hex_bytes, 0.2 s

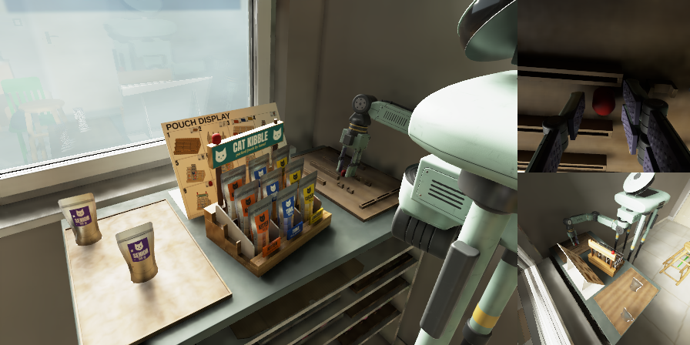R 325 553 1046, -19 97 -15, 61 0 -79, 37. Base. Camera 585, 0 48 88, 100 0 0

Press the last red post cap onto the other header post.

800800800800800800FF4800800800
